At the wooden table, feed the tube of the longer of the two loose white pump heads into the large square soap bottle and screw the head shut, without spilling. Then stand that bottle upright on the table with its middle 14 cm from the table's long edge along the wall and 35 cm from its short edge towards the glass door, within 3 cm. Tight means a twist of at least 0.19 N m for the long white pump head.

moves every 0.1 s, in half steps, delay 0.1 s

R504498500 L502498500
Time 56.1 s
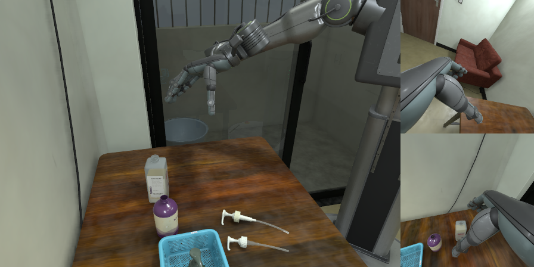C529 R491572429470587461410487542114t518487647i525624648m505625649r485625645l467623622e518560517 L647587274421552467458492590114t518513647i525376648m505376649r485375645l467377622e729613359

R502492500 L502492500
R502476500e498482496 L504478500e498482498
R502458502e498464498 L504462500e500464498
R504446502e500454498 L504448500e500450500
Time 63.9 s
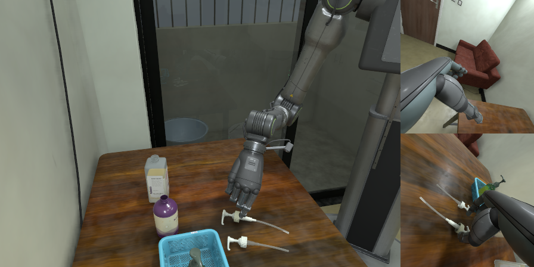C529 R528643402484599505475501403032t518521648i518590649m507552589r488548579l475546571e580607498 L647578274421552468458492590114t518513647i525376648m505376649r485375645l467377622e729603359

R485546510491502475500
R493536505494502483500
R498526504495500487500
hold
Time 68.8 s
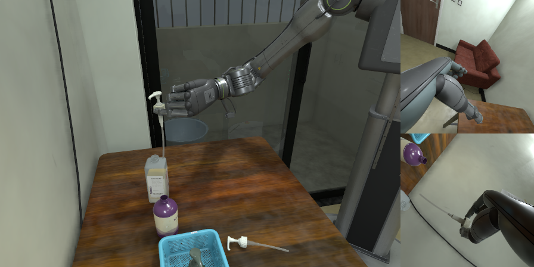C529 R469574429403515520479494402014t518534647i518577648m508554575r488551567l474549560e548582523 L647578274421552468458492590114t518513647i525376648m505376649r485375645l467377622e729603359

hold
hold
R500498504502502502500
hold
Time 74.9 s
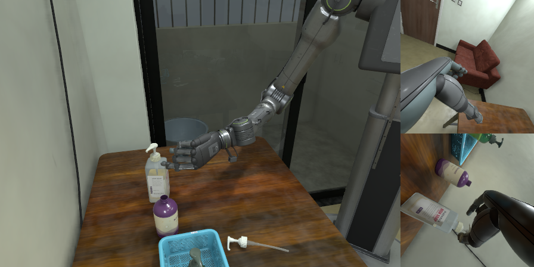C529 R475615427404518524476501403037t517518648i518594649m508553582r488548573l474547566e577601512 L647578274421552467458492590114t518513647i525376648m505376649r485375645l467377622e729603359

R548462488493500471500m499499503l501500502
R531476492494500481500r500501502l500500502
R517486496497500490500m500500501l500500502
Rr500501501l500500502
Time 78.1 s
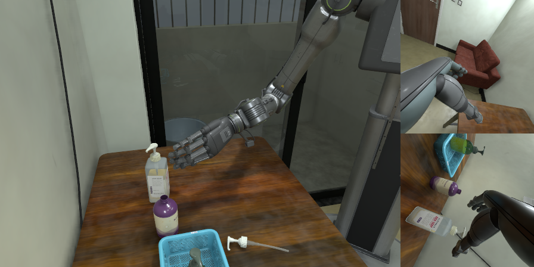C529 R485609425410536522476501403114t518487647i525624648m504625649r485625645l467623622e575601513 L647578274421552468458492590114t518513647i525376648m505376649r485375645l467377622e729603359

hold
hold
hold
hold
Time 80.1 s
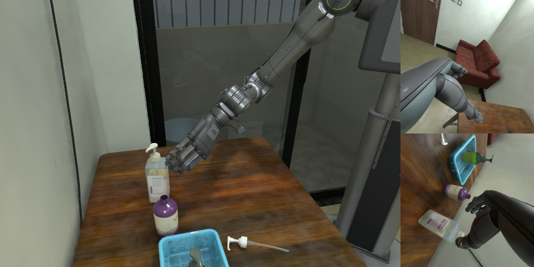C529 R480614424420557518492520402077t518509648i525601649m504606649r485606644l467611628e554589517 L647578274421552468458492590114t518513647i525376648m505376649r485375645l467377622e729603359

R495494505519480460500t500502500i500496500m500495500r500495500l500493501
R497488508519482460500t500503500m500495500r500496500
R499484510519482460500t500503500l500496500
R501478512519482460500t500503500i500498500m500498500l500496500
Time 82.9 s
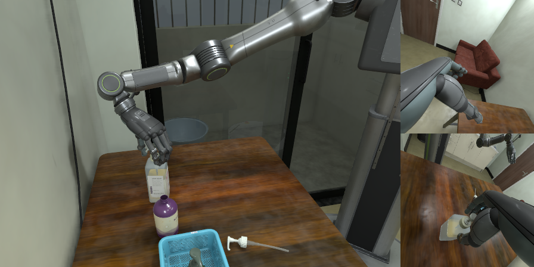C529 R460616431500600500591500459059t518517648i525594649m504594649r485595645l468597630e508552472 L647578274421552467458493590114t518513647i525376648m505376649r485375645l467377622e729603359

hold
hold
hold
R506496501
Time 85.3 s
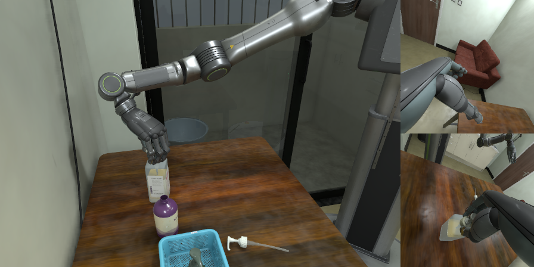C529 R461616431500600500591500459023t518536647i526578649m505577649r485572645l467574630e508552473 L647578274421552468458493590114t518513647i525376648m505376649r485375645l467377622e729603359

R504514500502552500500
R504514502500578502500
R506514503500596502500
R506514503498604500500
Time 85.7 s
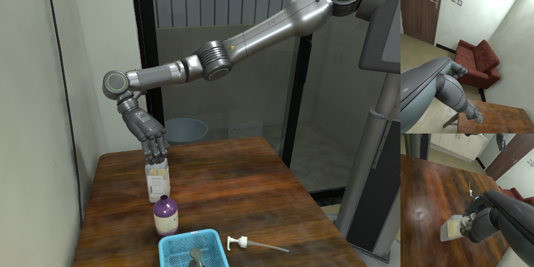C529 R461617431500600501578501438023t518536647i526578649m504576649r485571645l467573630e510554481 L648578274421552468458492590114t518513647i525376648m505376649r485375645l467377622e729603359

R506512501498604500500t503532488i498481494
R506512501498600500500
R506512501498594500500
R506512501498588500500
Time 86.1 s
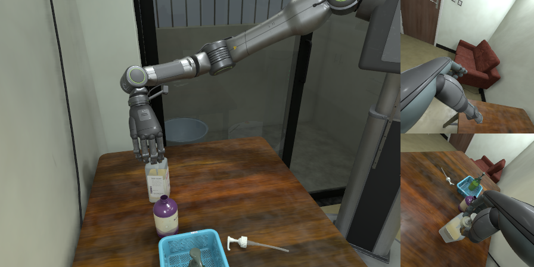C529 R461617431500600502532501405023t518536647i526577649m504576648r485571645l467573630e516557503 L648578274421552468458492590114t518513647i525376648m505376649r485375645l467377622e729603359

R506512499498582502500
R504512498498576502500
R504512498498572502500
R504512500498572502500
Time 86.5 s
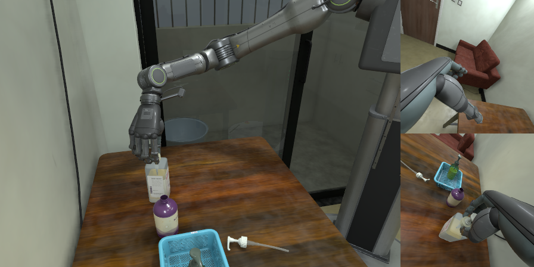C529 R461617431500600501484501401023t518536647i526577649m504576648r485571645l467573630e521556516 L647578274421552468458492590114t518513647i525376648m505376649r485375645l467377622e729603359

R504512500498572500500
R504512500498570500500
R504512498500572500500
R504512498500574500500
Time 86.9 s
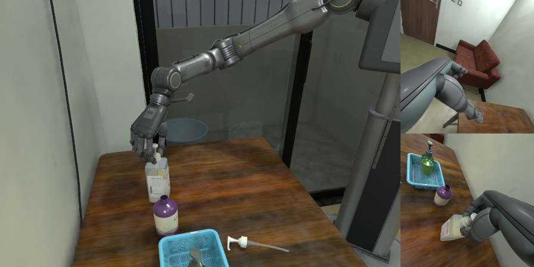C529 R462617431500600500443500418023t518536647i526577649m504576648r485571645l467573630e525559521 L647578274421552468458492590114t518513647i525376648m505376649r485375645l467377622e729603359

R502512498500578500500
R502514500500580500500
R502514500502590500500
R502514500502602500500
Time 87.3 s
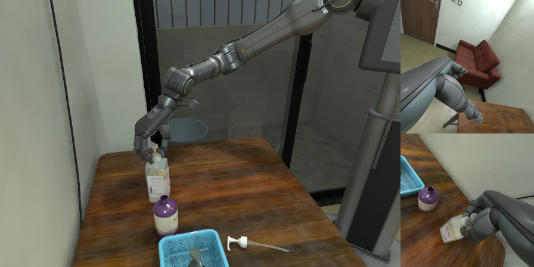C529 R462617431500600500416500445023t517536647i526577649m504576649r485571645l467573630e527563519 L647578274421552467458492590114t518513647i525376648m505376649r485375645l467377622e729603359

R500514498502614500500
R500514498502620500500
R502508498502596500500
R502500500502560500500
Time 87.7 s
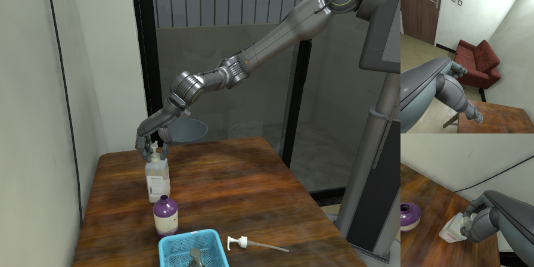C529 R462617430500600499400500502023t517536647i526577649m504576649r485571645l467573630e529574506 L648578274421552467458492590114t518513647i525376648m505376649r485375645l467377622e729603359

R502498502
hold
hold
hold
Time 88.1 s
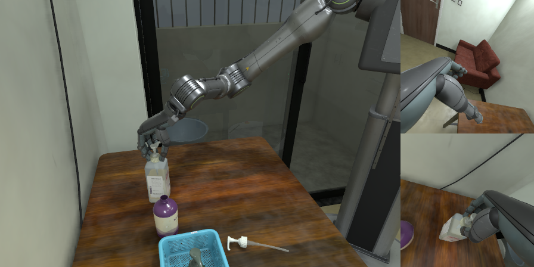C529 R461617430500600500404500528023t517536647i526578649m504576649r485571645l467573630e530578498 L647578274421552468458492590114t518513647i525376648m505376649r485375645l467377622e729603359

hold
R502498502t503528490i498482495m501490497
R502496502t501513497i499492498m501496499
Rt500499500i501500500m500500499
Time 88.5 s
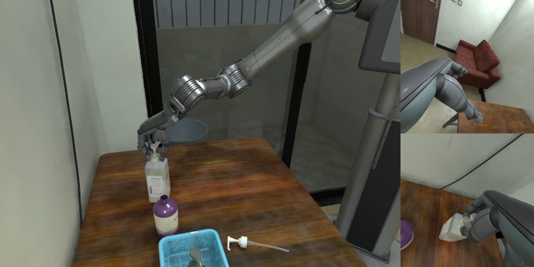C529 R462617430500600500404500528023t517536647i526578649m504576649r485571645l467573630e530578498 L647578274421552467458492590114t518513647i525376648m505376649r485375645l467377622e729603359

Ri501500500m500501500r500501500l500501500
Ri500501500
Rt500500499m500501500r500502500l500502500
Rt500499500i500502500m500502500r500503500l500503500
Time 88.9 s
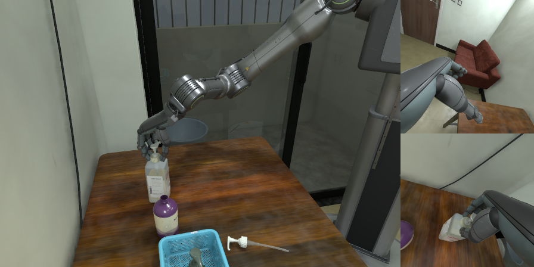C529 R462617430500600500404500528028t518533648i526579650m504578649r485571645l467574630e530577498 L647578274421552468458492590114t518513647i525376648m505376649r485375645l467377622e729603359

Rt500495500i500506500m500506500r500507500l500507500
Rt500490500i499510499m500508500r500511500l501511500
R502498500500492500500t500489501i499510500m500510500r500511500l500516500
R504498500500458500500t500490501i499509500m500510500r500512500l500515500
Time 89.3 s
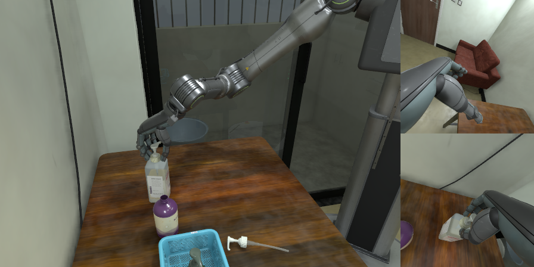C529 R461617430500600500404500528038t518529647i526585650m504583649r485578645l467581630e530577498 L647578274421552468458493590114t518513647i525376648m505376649r485375645l467377622e729603359

R504496500500418500500i500505500r500511500
R504496502500392500500i500502500r500508500
R505494505498386500500m501501500
R505494505496394500500
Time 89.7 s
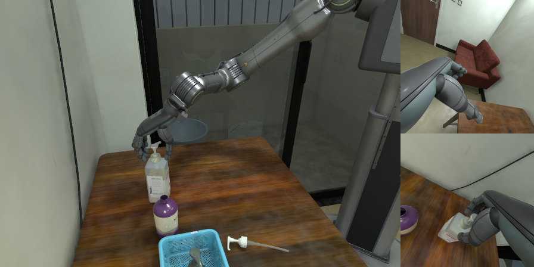C529 R461617430500600501400500493056t518519648i525593649m504593649r485592645l467596630e529573508 L647578274421552468458492590114t518513647i525376648m505376649r485375645l467377622e729603359

R504492502496406500500
R502494500496418500500
R502494500496424500500
R502494502496428500500
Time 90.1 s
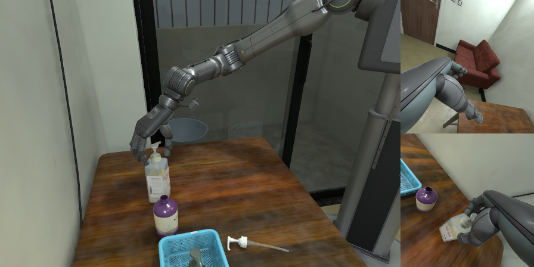C529 R462617431501600502420502440057t518518648i525593650m505593649r485593645l467596630e526562520 L647578274421552467458492590114t518513647i525376648m505376649r485375645l467377622e729603359

R500494504496430502500
R500494502496430502500
R500494500498430500500
R500494500498430500500
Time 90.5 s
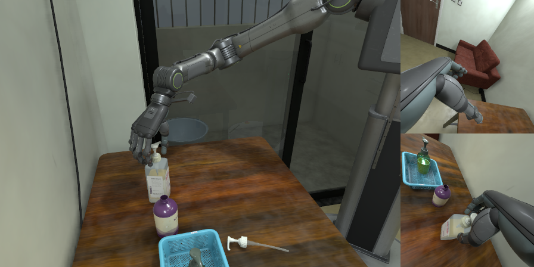C529 R462617431500600501451501413057t518518648i525593650m505593649r485593645l467596630e524557522 L647577274421552468458493590114t518513647i525376648m505376649r485375645l467377622e729603359

R502494500498430500500
R502494500498428500500
R502496500498426500500
R500496500500418500500
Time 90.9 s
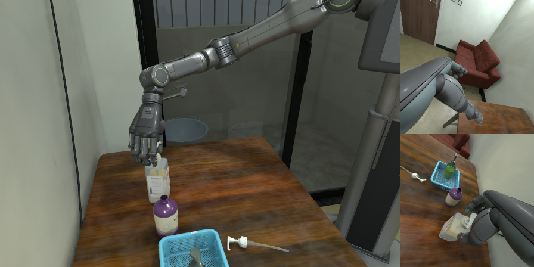C529 R462616431500600501489501401057t518518648i525593650m505593649r485593645l467596630e520556516 L647578274421552468458492590114t518513647i525376648m505376649r485375645l467377622e729603359

R500496500500414500500
R500494500500406500500
R502494500500400498500
R502494500500396498500
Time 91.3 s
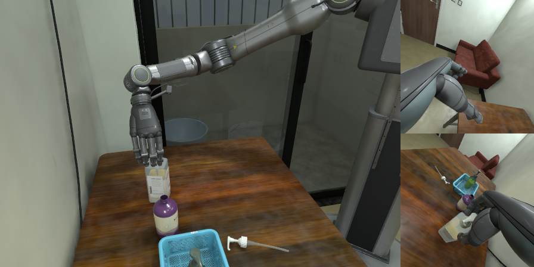C529 R461616432499600500536500407057t518518648i525593650m505593649r485593645l467596630e515556503 L647578274421552467458493590114t518513647i525376648m505376649r485375645l467377622e729603359

R502494498502396498500
R504494498502396498500
R506494499502410498500
R506494499504442498500
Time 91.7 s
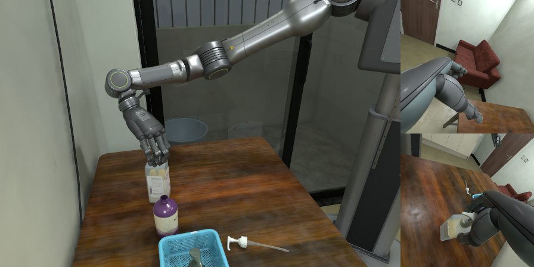C529 R460616431500600499582500443057t518518648i525593650m505593649r485593645l467596630e509554480 L647578274421552467458493590114t518513647i525376648m505376649r485375645l467377622e729603359

hold
R504496502504490500500
R504496502
hold
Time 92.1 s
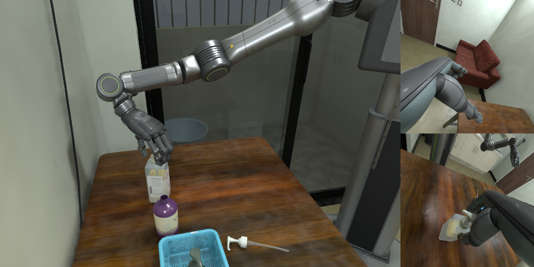C529 R461616431501600500594499466057t518518648i525593650m505593649r485593645l467596630e508551470 L647578274421552467458493590114t518513647i525376648m505376649r485375645l467377622e729603359

hold
R504498498t500503500i500498500m500498500r500499500
R506500499t500506500i500495500m500495500r500495500l500496500
Rt500509500i500491500m500492500r500492500l500493500
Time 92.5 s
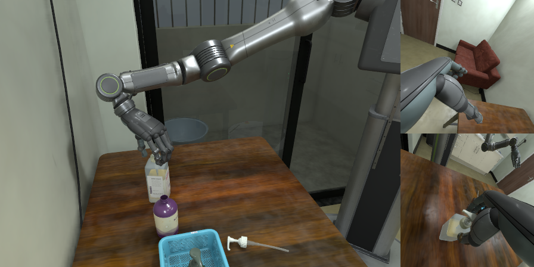C529 R461616431501600500594499466056t518519648i525593650m505593649r485593645l467596630e508551469 L647578274421552467458492590114t518513647i525376648m505376649r485375645l467377622e729603359

Rt500511500i500490500m500490500r500489500l500490500
Rt500511500i500489500m500489500r500489500l500489500
Rt500511500i500489500m500489500r500489500l500489500
Rt500505500i500493500m500495500r500495500l500489500
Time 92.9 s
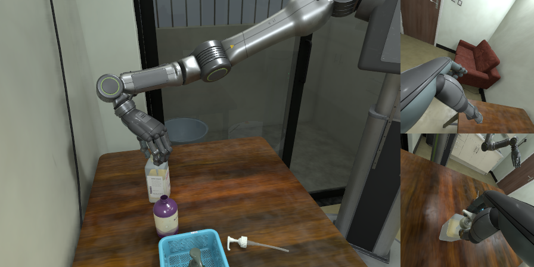C529 R461616431501600500594500466033t518531648i525582650m505582649r485582645l467585630e508552469 L647578274421552467458493590114t518513647i525376648m505376649r485375645l467377622e729603359

Rt500501499i500497499m500499499r500495500l500495500
Rt501514496i499492497m500497498r500496500l500496500
Rt503527491i499486495m500494497r500496500
Rt504535487i499480494m500491497
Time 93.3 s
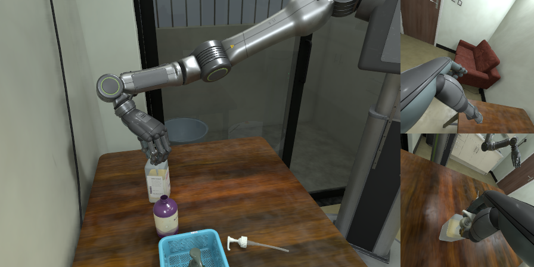C529 R461616431501600500594500466027t518533648i525578650m505578649r485574645l467576630e508552469 L647578274421552468458492590114t518513647i525376648m505376649r485375645l467377622e729603359

hold
R504496500i499479493m500490496r500499500l500499500
R504498500500502502500 L504498500
R504506500500512502500m501489496
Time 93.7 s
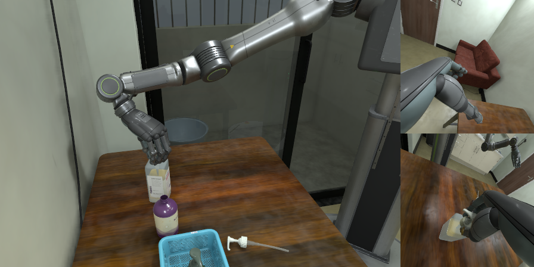C529 R461616431501600500594499466023t518537648i526578650m504578649r485572645l467574630e508552469 L647578274421552468458492590114t518513647i525376648m505376649r485375645l467377622e729603359

R504514500500528500500
R504516502500554500500
R504516500500578500500
R506514503500594500500
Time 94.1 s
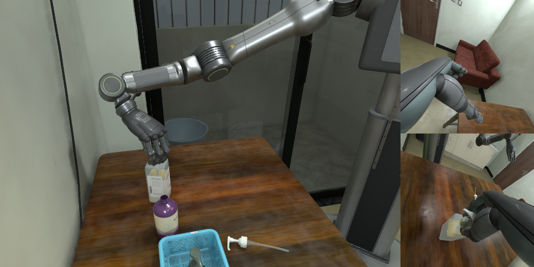C529 R461617431500600500589500454023t518537648i527578649m505577649r485571645l467574630e509553473 L647577274421552468458492590114t518513647i525376648m505376649r485375645l467377622e729603359

R506514503500602500500
R506514503498606500500
R506514501498602500500
R506514501498596500500
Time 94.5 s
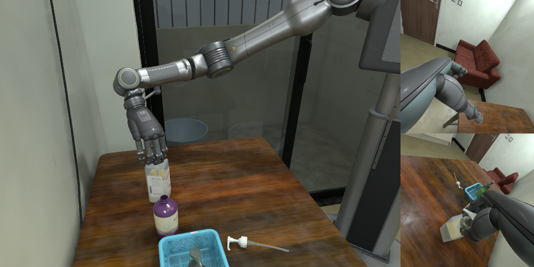C529 R461617431500600502551501414023t519536648i527578649m505577648r485571645l467574630e513557495 L648577274421552468458492590114t518513647i525376648m505376649r485375645l467377622e729603359

R506514501498590500500
R504514500498584502500
R504514500498580502500
R504514500498576502500
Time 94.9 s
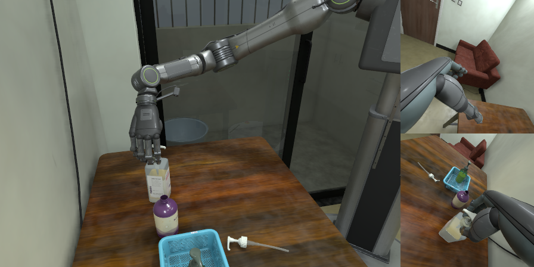C529 R462617431500600501501501400023t518536648i526577649m505576648r485571645l467574630e519557512 L647577274421552468458492590114t518513647i525376648m505376649r485375645l467377622e729603359

R504514500498572502500
R504514500498570500500
R504514500498570500500
R504514500500570500500
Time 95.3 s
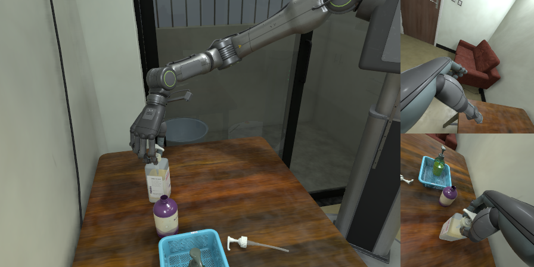C529 R462617431500600500456500410023t518536648i526577649m505576648r485571645l467574630e524558521 L647577274421552468458492590114t518513647i525376648m505376649r485375645l467377622e729603359

R504514500500572500500
R502514500500574500500
R502514500500578500500
R502514500500582500500
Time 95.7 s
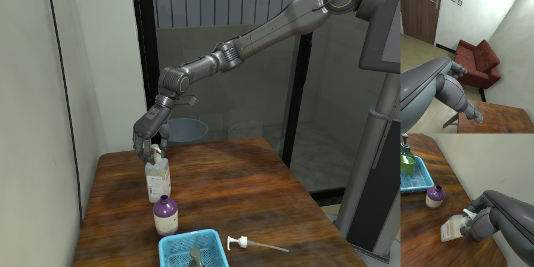C529 R462617431500600500428500431023t518536648i526577649m505577648r485571645l467574630e526561521 L647577274421552467458492590114t518513647i525376648m505376649r485375645l467377622e729603359

R502514500502594500500
R500514500502606500500
R500514500502618500500
R500514500502628500500
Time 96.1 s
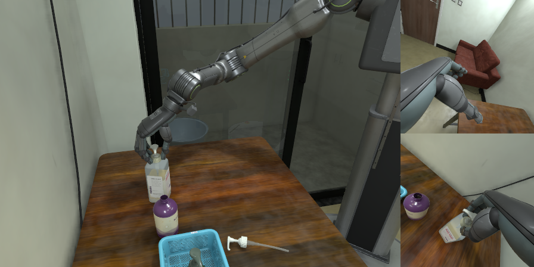C529 R462617430500600500403500474023t517536648i526577649m505577648r485571645l467574630e529570513 L648577274421552467458492590114t518513647i525376648m505376649r485375645l467377622e729603359

R500514500502634500500
R500514500502636498500
R502510500502610498500
R502502500504568498500
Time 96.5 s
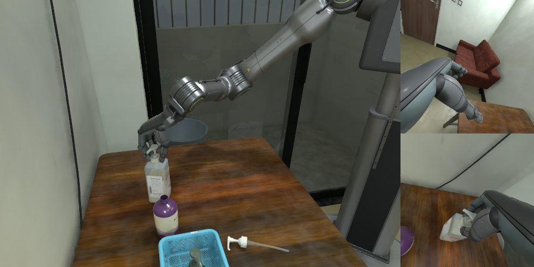C529 R461617430500600499415501553023t517536648i526577649m505577648r485571645l467574630e529580486 L648578274421552467458492590114t518513647i525376648m505376649r485375645l467377622e729603359

R502500502
R502500502
hold
hold
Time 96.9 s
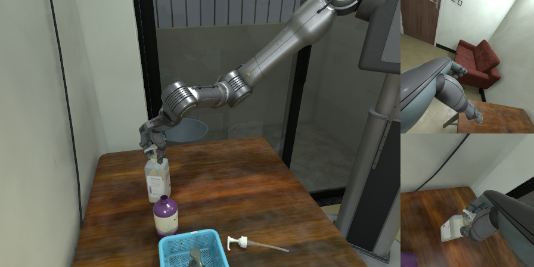C529 R461617430500600500428500569023t517536648i526577649m505577649r485571645l467574630e528580482 L647578274421552467458492590114t518513647i525376648m505376649r485375645l467377622e729603359

hold
hold
R502498502t503524492i498486496m500493498
Rt501507498i499496499m500498499
